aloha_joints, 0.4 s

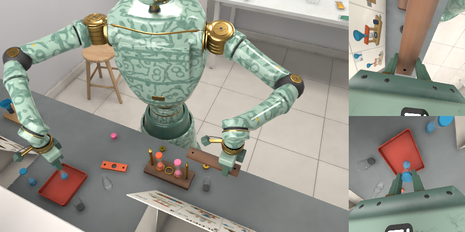R joints 101 51 -109 89 115 -85 93, 535 -320 126, 0 0 -100, -51 -86 0, 26. L joints 78 58 -70 105 118 -116 -24, 487 313 179, 0 1 -100, -95 30 0, 43. Torso joints 274. Base. Camera 989 220 1002, -65 -12 -75, -15 99 -2
[1.367, 1.012, -1.220, 1.835, 2.053, -2.032, -0.414, 0.39, 1.755, 0.888, -1.899, 1.559, 2.005, -1.480, 1.632, 0.23, 0.274, 0.000, 0.000, 0.000]

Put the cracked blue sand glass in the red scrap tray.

[1.367, 1.012, -1.219, 1.835, 2.054, -2.032, -0.414, 0.30, 1.701, 0.870, -1.898, 1.527, 1.960, -1.427, 1.609, 0.21, 0.274, 0.000, 0.000, 0.000]
